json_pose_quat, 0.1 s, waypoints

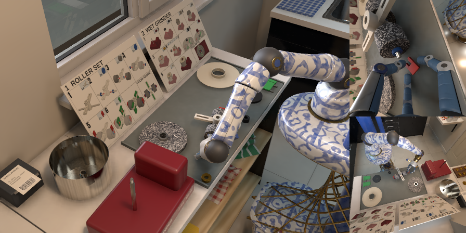R 383 357 892, 38 -60 -71, -39 59 -71, 35, tips 0 -13 147, 28 16 146, -27 15 146. Base. Camera -32 1269 1961, 39 -63 -67, -84 -54 1
{"arm": {"position": [0.383, 0.357, 0.892], "rotation": [0.104, -0.263, 0.886, -0.368], "gripper": 0.035, "thumb": [0.000, -0.013, 0.147], "index": [0.028, 0.016, 0.146], "middle": [-0.027, 0.015, 0.146]}, "base": [0.000, 0.000, 0.000]}

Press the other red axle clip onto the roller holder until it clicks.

{"arm": {"position": [0.383, 0.357, 0.891], "rotation": [0.103, -0.261, 0.887, -0.368], "gripper": 0.039, "index": [0.028, 0.019, 0.147], "middle": [-0.028, 0.022, 0.148]}}
